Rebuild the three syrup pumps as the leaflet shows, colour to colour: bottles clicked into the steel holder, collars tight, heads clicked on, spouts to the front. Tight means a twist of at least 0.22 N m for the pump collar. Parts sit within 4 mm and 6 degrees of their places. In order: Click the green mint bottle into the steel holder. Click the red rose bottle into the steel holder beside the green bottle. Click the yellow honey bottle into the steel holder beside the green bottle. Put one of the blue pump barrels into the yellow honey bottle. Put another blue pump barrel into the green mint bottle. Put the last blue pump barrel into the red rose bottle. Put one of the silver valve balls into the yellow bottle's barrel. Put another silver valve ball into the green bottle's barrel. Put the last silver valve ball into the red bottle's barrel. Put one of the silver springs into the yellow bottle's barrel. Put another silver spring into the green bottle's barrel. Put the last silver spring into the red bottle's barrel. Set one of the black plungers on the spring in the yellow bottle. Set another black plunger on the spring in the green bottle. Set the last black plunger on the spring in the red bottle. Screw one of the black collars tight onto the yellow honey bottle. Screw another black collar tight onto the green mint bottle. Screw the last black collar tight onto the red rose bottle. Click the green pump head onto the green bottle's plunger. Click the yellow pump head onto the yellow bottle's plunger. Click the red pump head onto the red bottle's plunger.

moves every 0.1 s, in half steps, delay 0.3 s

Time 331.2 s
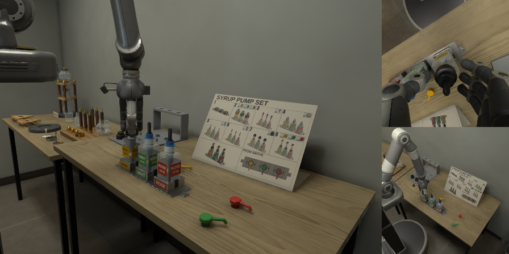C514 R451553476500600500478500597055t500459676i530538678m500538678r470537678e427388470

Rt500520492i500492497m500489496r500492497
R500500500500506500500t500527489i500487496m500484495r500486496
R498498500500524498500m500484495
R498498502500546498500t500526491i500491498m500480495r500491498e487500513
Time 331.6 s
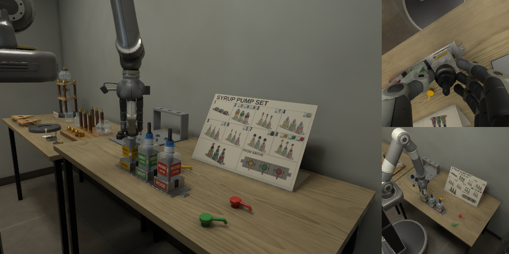C514 R451553476499600500479500598041t500468675i530529678m500532678r470530677e427388470

R498498504500570500500t500523492i500495499m500478495
R498498506500590500500t500520493i500498500m500478495r500498500
R498498506500600500500t500517494i500502501m500482496r500501501
R498498506500602500500t500514496i500504502m500484497r500503502e471506544
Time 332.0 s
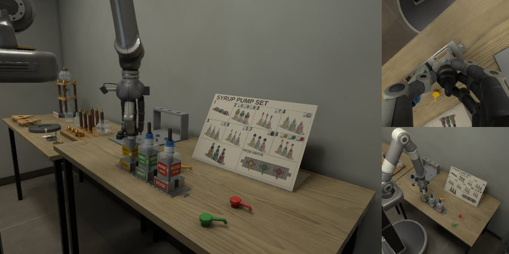C514 R451553475500600500504500600038t500473674i530516674m500534678r470517674e426388472

R498498506500602500500t500511497i500505502m500486497r500504501
R498500506498600500500t500509497i500504501m500487497r500504501
R500500504500600500500t500507498i500504501m500488498r500504501
R500500504500602500500t500506498i500503501r500503501
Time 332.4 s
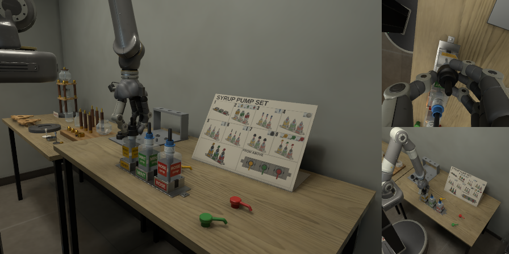C514 R450553475500600500571500570039t500472675i530518675m500534679r470518675e421389479

R500500504500602500500m500487497r500503501
R500500504500600500500t500508498m500485497r500501500e465520546
R500500502500600500500i500499500
R500500502500600500500
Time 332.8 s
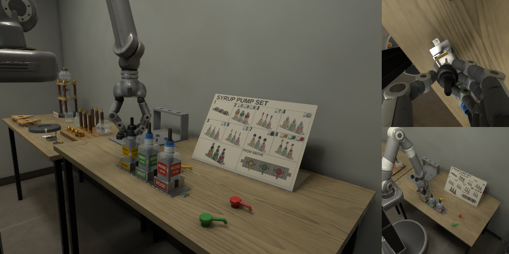C514 R450553476500600500600500501039t500471675i530522677m500534679r470522676e415392488

R500500502500600500500
R500500502500600500500
R500500502500600500500t500507498i500501500m500487497e472526538
R500500502500598500500
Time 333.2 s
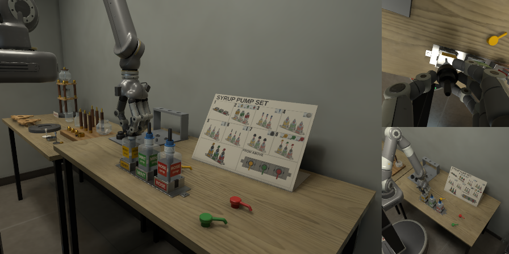C514 R450553477500600500572500430039t500471675i530522677m500534679r470522676e408397497

R500500500500600500500t500506498m500488497
R500500500502600500500
R500500500502600500500m500486497e478528529
R500500500500596500500t500507498
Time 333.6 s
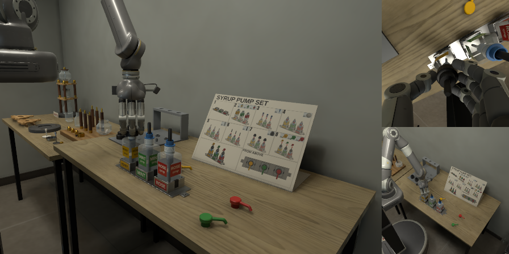C514 R451553477500600500503500400039t500471675i530522677m500534679r470522676e402402505

R498500500500578500500
R498500500500556500500t500508498i500499500m500486497r500499500
R498500502500530502500
hold
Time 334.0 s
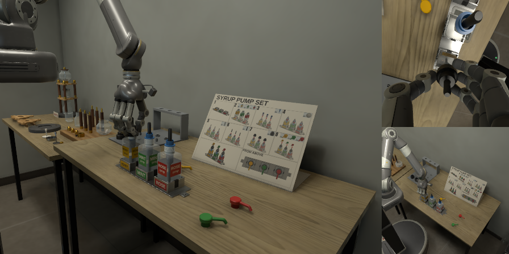C514 R452553477500600500435500424039t500471675i530522677m500534679r470522676e398408511

hold
hold
R500500500500500500500t500507498i500501500m500487497r500501500
hold
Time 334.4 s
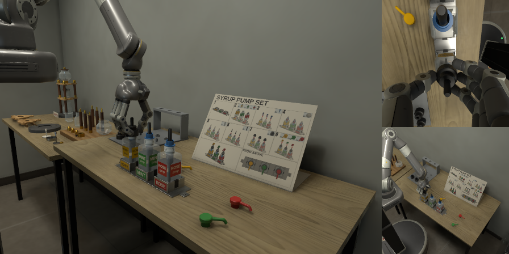C514 R452553476500600499422499438039t500471676i530521677m500533679r470522676e397409512

hold
hold
R500500500500500500500
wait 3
R498500502500498500500t500505499m500491498
R496498502502496500500t500501500m500497500
R496498502502494500500t500499500i500501500m500501500r500501500
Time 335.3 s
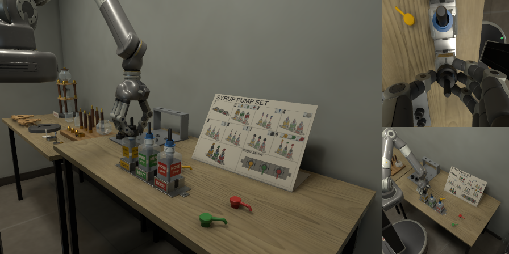C514 R452553476500600499421499438039t500471676i530522677m500534679r470522676e398409512

R498500502500492500500t500498500i500503500m500502500r500503500
R498500502500476500500t500497499i500504500m500503499r500504500
R498500502500454500500t500496499i500506500m500504499r500506500
R498500500500430500500t500490500i500513501m500508499r500513501
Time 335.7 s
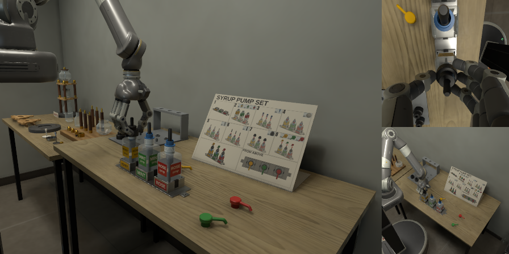C514 R451553477500600500424500435043t500469676i530523677m500535679r470523676e398408511

R500500500500410500500i500512501m500505499r500512501
R498500502500402500500i500510501m500501500
R498500502500402500500m500498500r500505501
R496500500500402500500
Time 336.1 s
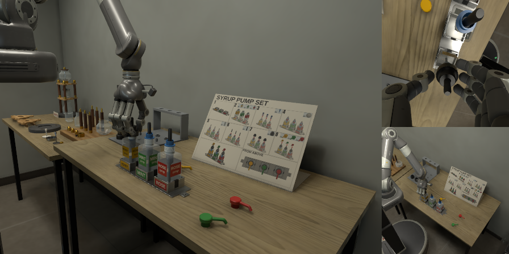C514 R451553477500600500466500406057t500462676i530534677m500542678r470535677e401404507

R496498500500400500500e520478471
R496498500500400500500
R496500498500400502500
R498500496500402502500
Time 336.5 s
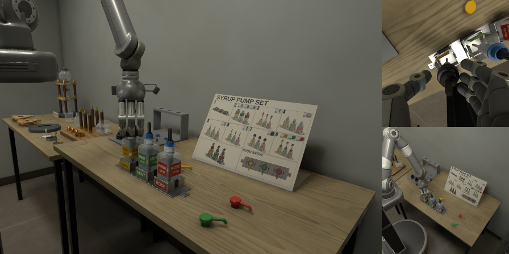C514 R450553477500600500540500409058t500459676i530539678m500540678r470539678e406399500

R498500496500402500500
R498500496500402500500e526482463
R498500496500402500500
R500500496500400502500
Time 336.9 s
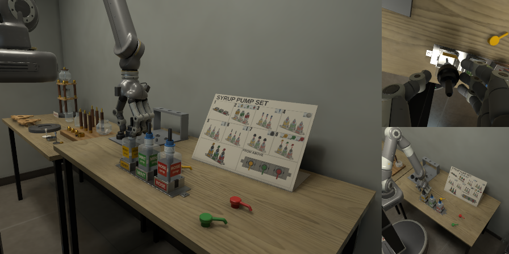C514 R450553477500600500593500462058t500459676i530539678m500540678r470539678e412394492

R500500494500402502500
R502500496500402500500e526488461
R502498496500402500500
R502500496500400500500
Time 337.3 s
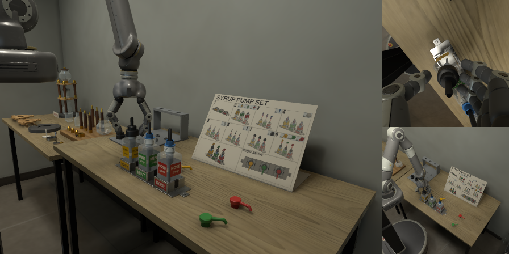C514 R450553476500600500593500537058t500459676i530539678m500540678r470539678e418391483

R502500498500400500500
R504500498500402502500e518496473
R504500498500406502500
R502500500500424500500
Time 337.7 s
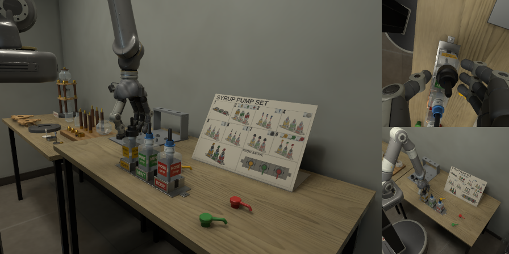C514 R450553475501600500540500592058t500459676i530539678m500540678r470539678e424389475

R502500500500446500500
R502500500500472500500
hold
hold
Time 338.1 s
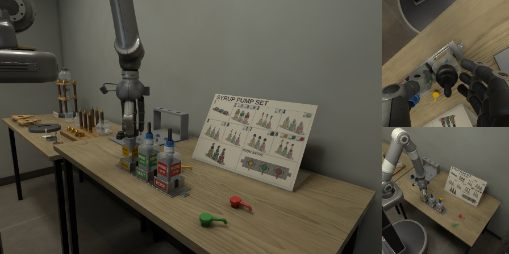C514 R451553475500600500482500598058t500459676i530539678m500540678r470539678e427388471

hold
Rt500508500i500492500m500492500r500492500
Rt500512500i500488500m500488500r500488500
Rt500512500i500488500m500488500r500488500
R500500500500502500500i500494500m500499500r500494500
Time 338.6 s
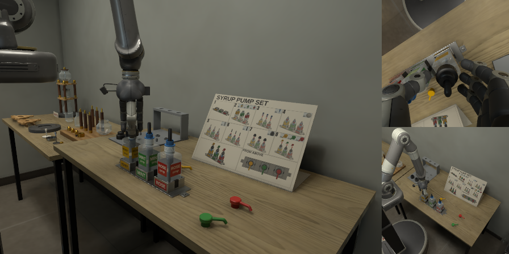C514 R451553475500600500479500598055t500460676i530538678m500538678r470538678e427388470

Rt500504498i500500499m500497498r500500499
R498500498500506500500t500514495i500496498m500490497r500496498
R498500500500522500500t500524490i500490496m500483495r500490496
R498500500500542500500t500524490i500490497m500482495r500489497e493500514
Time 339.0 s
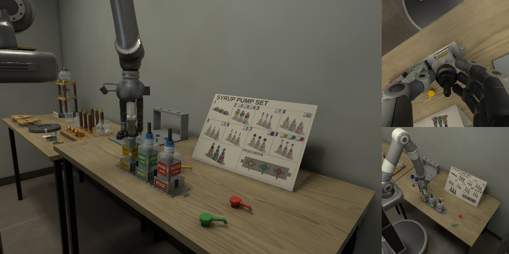C514 R451553475500600500480500598042t500469676i530527678m500534679r470527678e427388470

R496498502500566500500t500526489i500489497m500477494r500489497
R496498504500586500500t500525491i500493499m500475494
R496498504500594500500m500474494r500495499e478504533
R496498506500598500500t500525490m500472493
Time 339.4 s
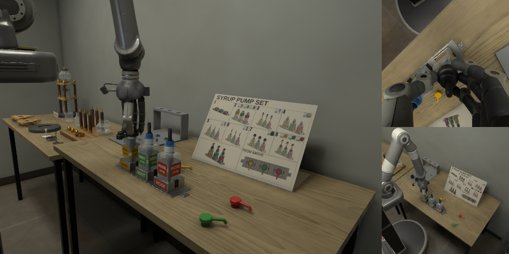C514 R451553475500600500511500599039t500473674i530518674m500535678r470517674e426389472

R496500506500598500500t500526489i500497499m500471492r500496499
R498500506500596500500t500525490i500498500e469510544
R498500506500596500500
R498500506500596500500t500524491i500499500m500471493r500497500
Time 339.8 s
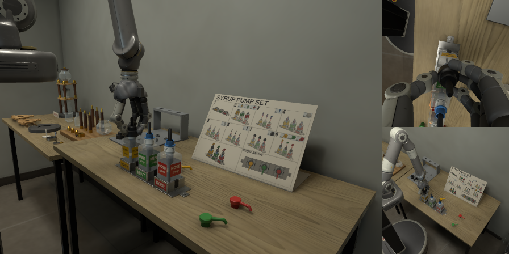C514 R450553475500600500575500566038t500474674i530514674m500536679r470515674e422389479

R500500506500594502500t500523491m500472493r500498500
R500500506500596502500t500522492
R502500506500596500500t500520492i500499500m500472493
R502500504500594500500t500519493i500501500m500473493r500499500e467522544
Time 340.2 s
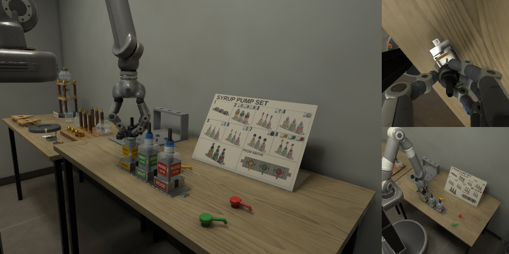C514 R449553476500600500600500499038t500475675i530514674m500536679r470515675e416392488

R502500502500594502500t500518493
R502500502500590502500t500517494m500474493
R502500502500570500500r500499500
R500500500500548500500
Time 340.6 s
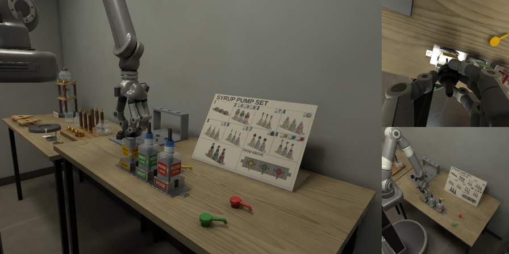C514 R450554477500600500574500432039t500474675i530515674m500536679r470515675e409397497

R500500500500538500500t500516494
R500500500500534500500
R500500500502534500500
R500500500502536500500
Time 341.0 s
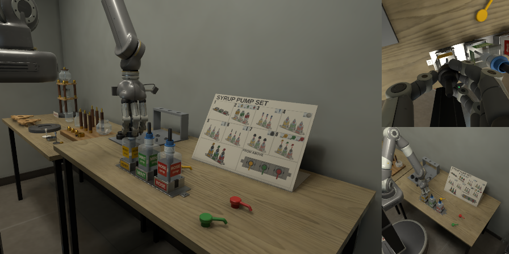C514 R450554477500600499538499408039t500474675i530515674m500536679r470515675e405400501

R500500500500536500500
R500500500500536500500
R498500500500536500500
R498500498502536500500
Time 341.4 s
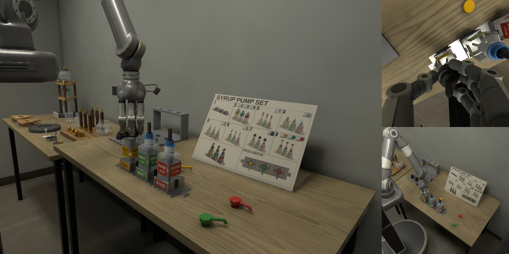C514 R451554478500600500512500401039t500474675i530515674m500536679r470515675e404401504

R498500498502536500500
R498500500498490500500t500516495i500502501m500475494r500498499
hold
hold
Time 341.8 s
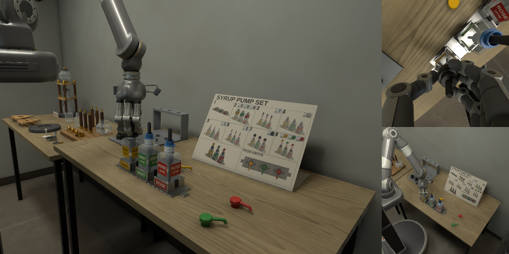C514 R451554478500600500485500401039t500474675i530513674m500536679r470517675e403403506

hold
hold
R500500500500510500500t500514495r500500499
R500500500500520500500
R500500498500524500500
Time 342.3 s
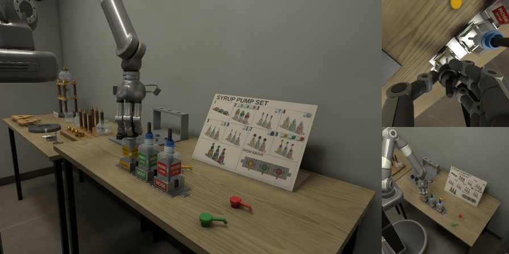C514 R451554478500600499496499400039t500474675i530515674m500537679r470515675e403403505

R500500498500524500500i500502501r500498500
hold
R498498500500506502500t500516495i500501501m500474493r500495499
hold
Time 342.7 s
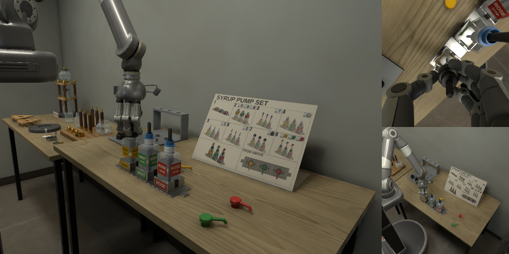C514 R451554478500600499483499402039t500474675i530514674m500537679r470517675e402404506

hold
R498500500500500500500t500512496m500480495r500498499
Rt500504499m500493499r500499500
R498500500500498500500t500499500i500501500m500501500r500501500
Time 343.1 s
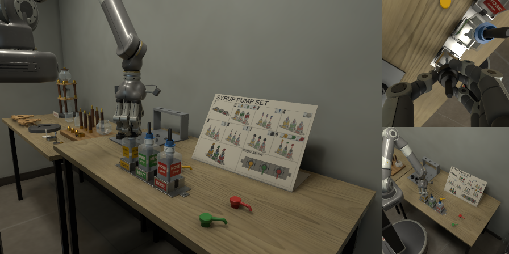C514 R451554477500600499479499402039t500474675i530515675m500536679r470516675e402404506

R498500500500492500500t500498500i500503500m500502500r500503500
R498500500500476500500t500497500i500504500m500503500r500504500
R498500500500456500500t500496499i500505500m500504499r500506500
R496500500500430500500t500487500i500519502m500510499r500518502
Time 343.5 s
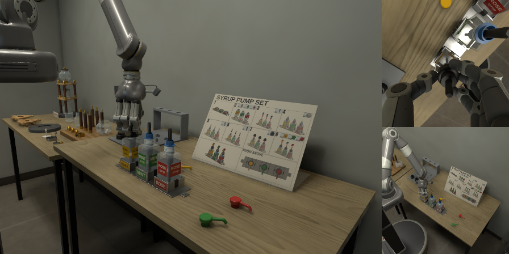C514 R451554478500600499481499402042t500472676i530516675m500538680r470516675e402403506

R496500500502408500500i500524502m500506498r500518502e522478473
R496500498502400500500i500519502m500501499r500515502
R496500498500398500500i500507501m500495499
R498500496500398500500m500494500
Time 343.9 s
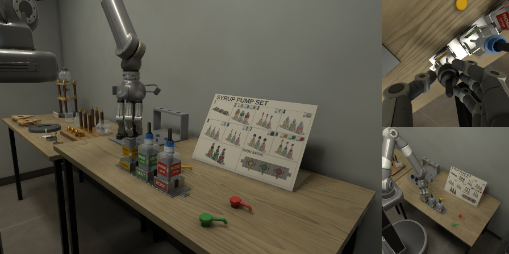C514 R450554478500600500523499403056t500465675i530528676m500545679r470528676e406400502

R498500496500404502500
R498498498500422502500
R498500498500444500500
R500500498502470500500
